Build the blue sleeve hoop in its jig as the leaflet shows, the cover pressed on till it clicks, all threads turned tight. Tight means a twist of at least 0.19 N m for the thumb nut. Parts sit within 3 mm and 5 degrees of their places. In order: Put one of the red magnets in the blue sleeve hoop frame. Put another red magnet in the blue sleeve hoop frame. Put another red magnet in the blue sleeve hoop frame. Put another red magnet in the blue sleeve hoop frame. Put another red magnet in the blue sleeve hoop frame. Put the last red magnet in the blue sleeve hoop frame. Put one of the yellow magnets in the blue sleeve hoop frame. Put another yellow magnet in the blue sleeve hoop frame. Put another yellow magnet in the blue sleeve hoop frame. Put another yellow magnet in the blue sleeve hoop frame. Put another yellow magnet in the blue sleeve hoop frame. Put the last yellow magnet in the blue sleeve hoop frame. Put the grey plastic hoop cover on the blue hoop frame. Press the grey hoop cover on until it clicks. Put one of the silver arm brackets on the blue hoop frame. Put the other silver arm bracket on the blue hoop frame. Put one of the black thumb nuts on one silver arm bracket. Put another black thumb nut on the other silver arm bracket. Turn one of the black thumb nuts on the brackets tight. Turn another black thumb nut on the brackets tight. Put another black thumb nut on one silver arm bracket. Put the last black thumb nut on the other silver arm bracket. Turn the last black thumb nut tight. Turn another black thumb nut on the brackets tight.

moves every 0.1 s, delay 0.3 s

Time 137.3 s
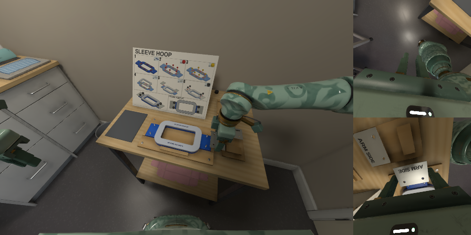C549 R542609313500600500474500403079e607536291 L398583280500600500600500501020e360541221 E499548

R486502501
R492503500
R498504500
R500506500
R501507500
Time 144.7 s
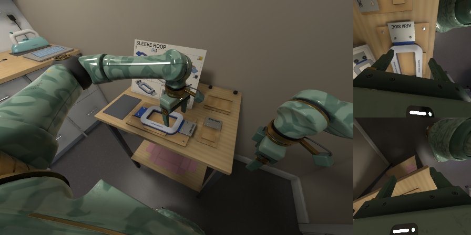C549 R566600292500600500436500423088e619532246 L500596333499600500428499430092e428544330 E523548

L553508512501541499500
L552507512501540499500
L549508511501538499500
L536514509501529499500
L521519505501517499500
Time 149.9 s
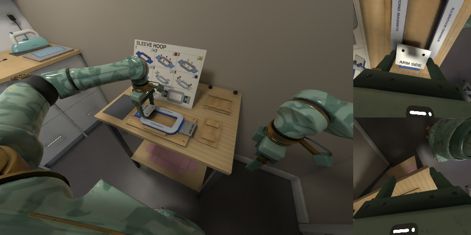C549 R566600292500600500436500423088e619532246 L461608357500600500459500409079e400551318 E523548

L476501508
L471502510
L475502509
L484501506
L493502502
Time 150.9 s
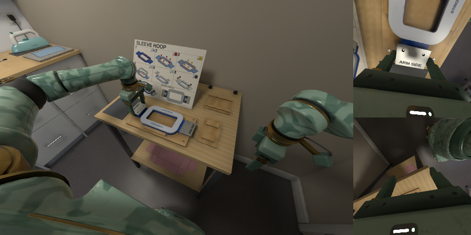C549 R566600292500600500436500423088e619532246 L448611362500600500459500409079e394551314 E523548

L500505499
L500502499
hold
hold
L500501500500500500510
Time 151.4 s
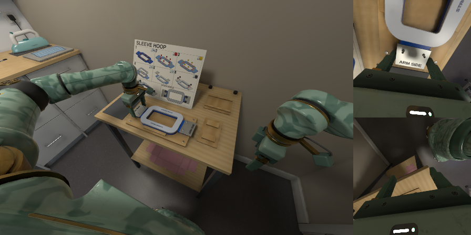C549 R566600292500600500436500423088e619532246 L448614362500600500459500409079e394552314 E523548

L500500500500500500509
hold
hold
R500495499 L500495499
R500489499 L500488499
R500477500 L499475499
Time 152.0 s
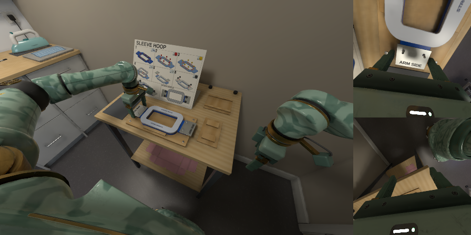C549 R566601292500600500436500423088e619532246 L448615362499600500459500409088e395553314 E523548

R500463500 L499461499
R501453503500504500500 L498451495
R504451509500512500500 L495449488
R507458518500523500500 L490456477
R511469529499535500500 L484466466
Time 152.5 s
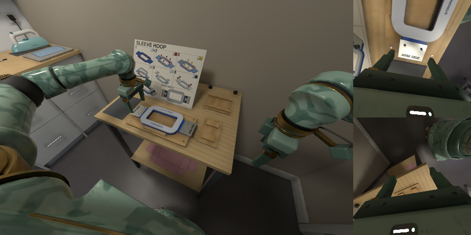C549 R566588292500600500436500423088e619527244 L447602361500600500459500409088e394549314 E523548

R514481537499544500500 L480479457
R515492540500547500500 L478490452
R515499541500548499500 L477497449
R516501541500548499500 L477500448
R516501541501548499500 L478501450
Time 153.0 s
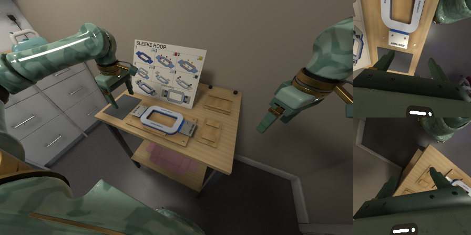C549 R572571306499600499404499470088e615518247 L440584346500600501459501409088e384541305 E523548

R516501541501548499500 L480500454
R516501541501547499500 L484500463
R516501540500547500500 L489501475
R514501536500542500500 L494501486
R511502529500534499500
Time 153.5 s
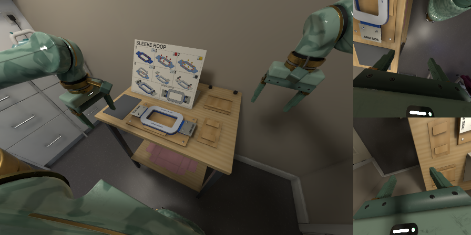C549 R579571326499600499412500547088e606520259 L430583323500600501459501409088e370538283 E523548

R508502520501523499500
R505501512501512499500
R503500506501504499500
hold
hold
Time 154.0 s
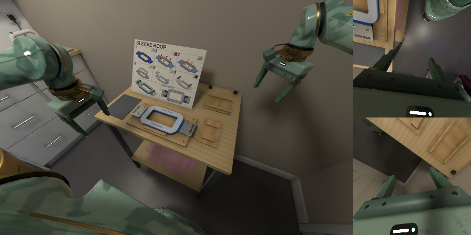C549 R586571342499600500463500593088e592523270 L427584316500600500459500409088e368536276 E523548

hold
hold
R498500492
R495500482
R491499470 L500499499
R489499463
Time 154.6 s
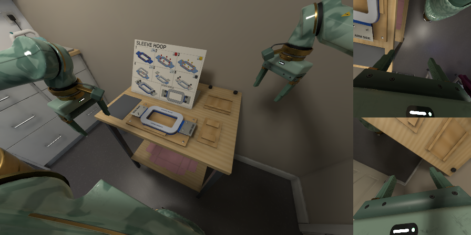C549 R586571343500600500465500593088e590524272 L427584316500600500459500409088e368536276 E523548

R490499468
R493499478
R497500489499500500500
hold
hold
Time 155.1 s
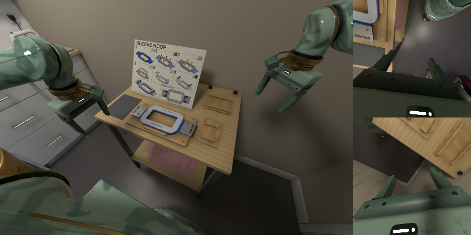C549 R582572329500600501464499593088e604523261 L427584316500600500459500409088e367536276 E523548

R499499500
B500500501
B502503507
B507509519
B512515532
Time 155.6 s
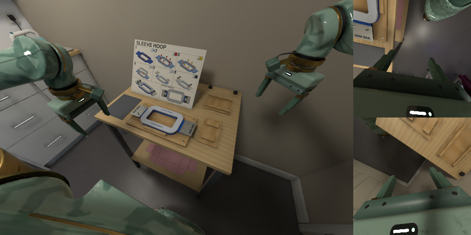C549 R581572327500600500465500594088e606522260 L427584316500600500459500409088e367536276 E523548

B516520545
B519525556
B521529564
B523532569
B524533571
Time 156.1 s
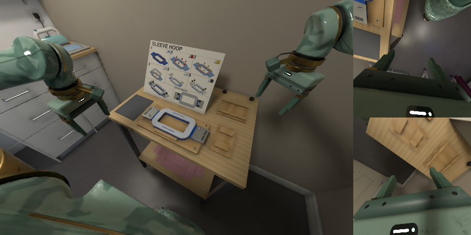C549 R581572327500600500464500593088e607522256 L427584316500600500459500409088e369536277 E523548

B524533572
B522531568
B521528563
B518524554
B515520544
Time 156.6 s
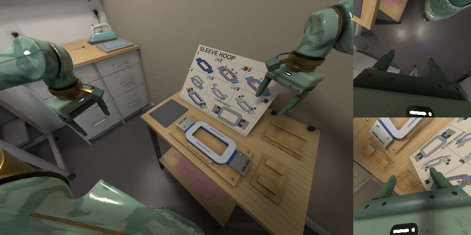C549 R581572327500600500464500593088e608522255 L427584316500600500459500409088e370536277 E523548

B511514532
R501499498 B506508518
hold
hold
hold
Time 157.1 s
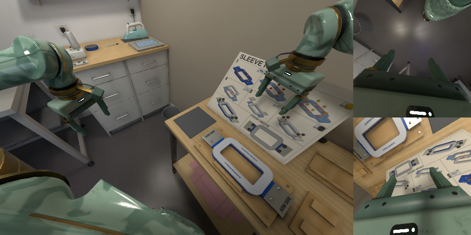C549 R581572327500600500465500593088e607522258 L427584316500600500459500409088e369536276 E523548

hold
hold
hold
hold
E493500
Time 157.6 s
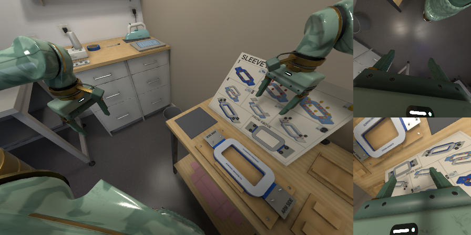C549 R581572327500600500465500594088e606522260 L427584316500600500459500409088e368536276 E523548

E472500
E440500
E406500
E380500
E369500
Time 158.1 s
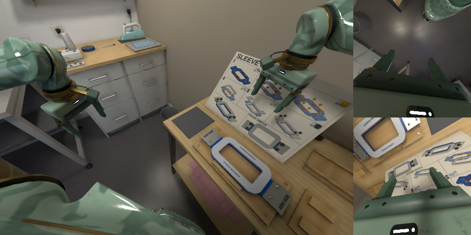C549 R576572332500600500459500591088e604522266 L422584311500600500464500407088e365536268 E520548

E374500
E396500
E430500
hold
hold
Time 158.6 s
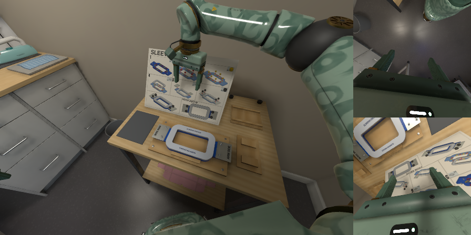C549 R503572358500600500414500551088e564522321 L389584252500600500525500403088e368536184 E485548

hold
hold
hold
hold
R509500501500500500460
R519500503500500500460
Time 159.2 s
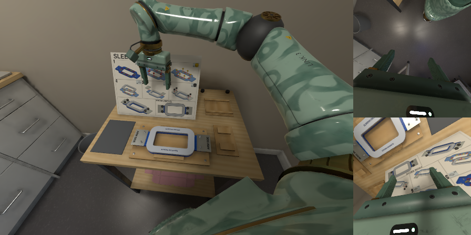C549 R479572357500600500406500534088e547522331 L387584232500600500542500409088e378536161 E474548

R534499506500500500469
R547499508
R554499509
R556499509
R555499509
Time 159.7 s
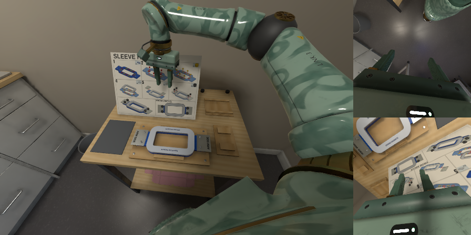C549 R490572358500600500406500534040e554523331 L387584232500600500542500409088e379536161 E474548

R556500509
R556499510
R555500510
R555502512501500499500
R553505515503501499500
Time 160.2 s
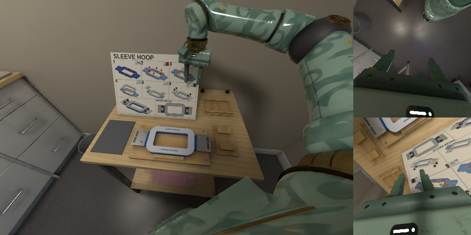C549 R519572363499600500406499534040e579523327 L387584232500600500542500409088e378536161 E474548

R548512523506503497500
R543519531509504496500
R537525536511504495500
R534527539512505495500
R533527540512505495500
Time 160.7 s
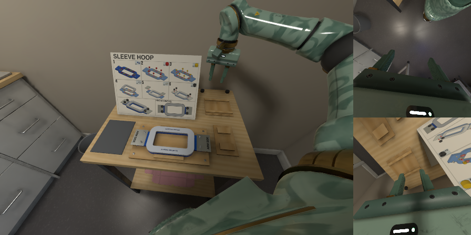C549 R546575372502600506407500537040e596527319 L387584232500600500542500409088e378536161 E474548

R534528540513505494500
R534528540513506494500
R533527539513506494500
R531528538513505494500
R529530535512504494500
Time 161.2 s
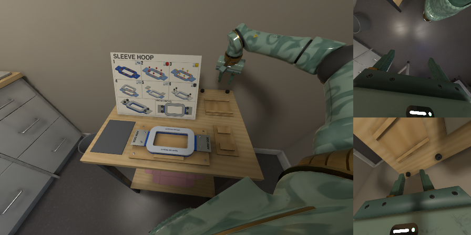C549 R566590392513596525410501544040e599533318 L387584232500600500542500409088e378536161 E474548

R519532523508503496500
R507532511e492510504
R500522503
R499511501
R499505500
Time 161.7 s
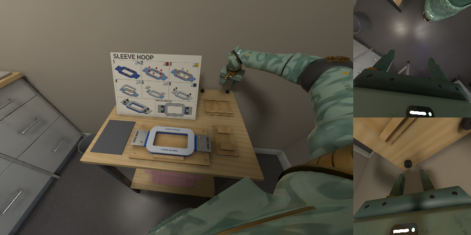C549 R580606407524589539414501551040e596541321 L387584232500600500542500409088e378536161 E474548

hold
hold
hold
hold
hold
hold
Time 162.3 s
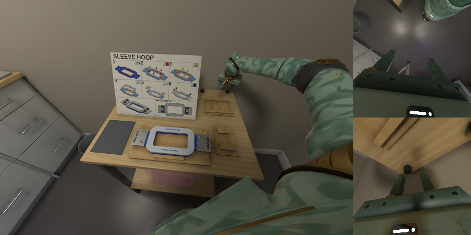C549 R580611408524588540414500551040e594543322 L387584232500600500542500409088e378536161 E474548

hold
R504502498
R508505497
R510510500
R508514503
R505512504
R503508503
R502504502
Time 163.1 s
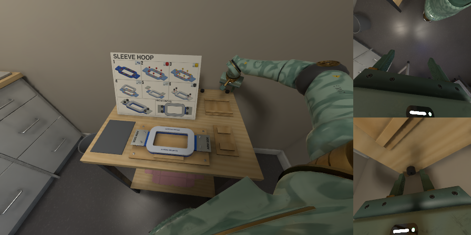C549 R583614408524588540414500551040e595544321 L387584232500600500542500409088e378536161 E474548

hold
R500500501
R500500500500500500474
hold
R500499499
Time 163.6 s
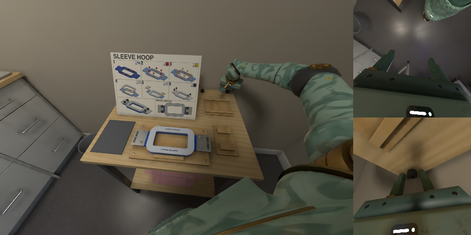C549 R584617409524588540414500551040e593546322 L387584232500600500542500409088e378536161 E474548

hold
R500499500
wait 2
R500493500
R500484500
R500470499
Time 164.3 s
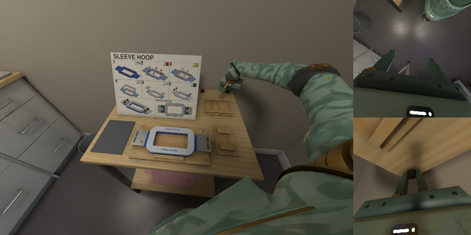C549 R584617409524588540414500551022e593546322 L387584232500600500542500409088e378536161 E474548

R500460496
R498460485496500503500
R495468473491500505500
R493482463487500507500
R491494457484500508500
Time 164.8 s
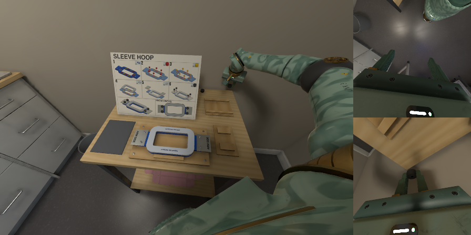C549 R584604408523589540414500551022e596542321 L387584232500600500542500409088e378536161 E474548

R491500454483500509500
R491502454484500509500
R491501457485500509500
R492501464487500508500
R495501474491500505500
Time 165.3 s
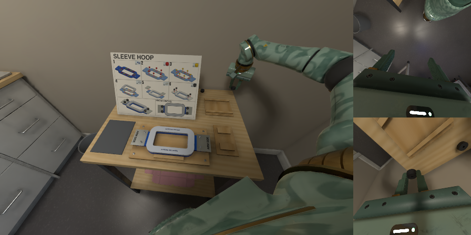C549 R579598388510598517414500551022e604537315 L387584232500600500542500409088e378536161 E474548

R497501483494500503500
R498500491
hold
hold
hold
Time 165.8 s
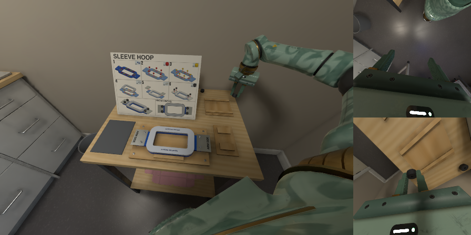C549 R576598373500600501414500551022e610538310 L387584232500600500542500409088e378536161 E474548

hold
B500501499
B501505493
B504512480
B507521465
B510529451
B512536441
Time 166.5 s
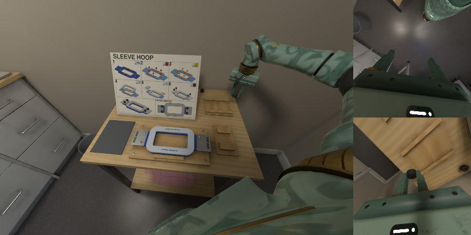C549 R576598373500600500414500551022e609538310 L387583232500600500542500409088e378536161 E474548

B514541433
B516544427
B517545425
B516544426
B515542430
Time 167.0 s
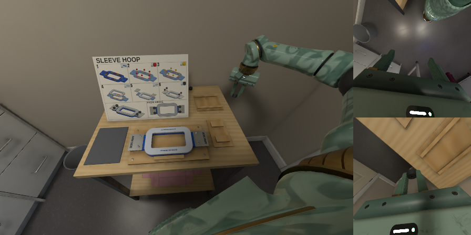C549 R576598373500600501414500551022e609538310 L387584232500600500542500409088e378536161 E474548

B514538437
B511532447
B508524459
B505516474
B502508487
